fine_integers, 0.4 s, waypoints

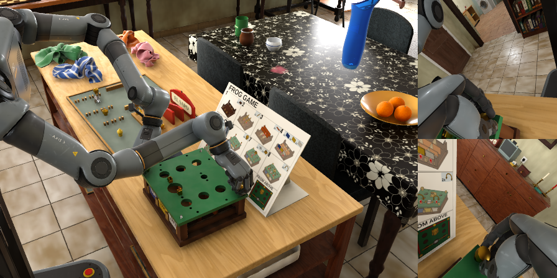R 680 -246 128, -1 0 -100, 53 -85 -1, 9, tips 14 34 122, 25 67 125, 6 52 120, -14 43 57. L 423 -49 127, 0 0 -100, 54 84 0, 8, tips 18 -35 122, 24 -53 121, 6 -66 125, -14 -43 56. Base. Camera 326 -1125 983, 23 78 -58, 96 -29 -1
67976,-24617,12817,-30158,-8704,165,869,1432,3427,12199,2529,6663,12499,560,5228,12037,-1358,4308,5654,42281,-4929,12696,-8797,-30122,54,826,1835,-3452,12205,2410,-5294,12134,560,-6561,12455,-1354,-4257,5626,0,0,0

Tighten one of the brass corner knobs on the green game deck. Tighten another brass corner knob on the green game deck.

68687,-24383,12800,-29761,-9732,196,1024,1412,3294,12206,2533,6803,12496,560,5381,12042,-1349,4317,5656,42837,-5334,12886,-7746,-30438,88,988,1853,-3312,12213,2412,-5471,12144,560,-6693,12468,-1333,-4189,5677,-3,0,-1
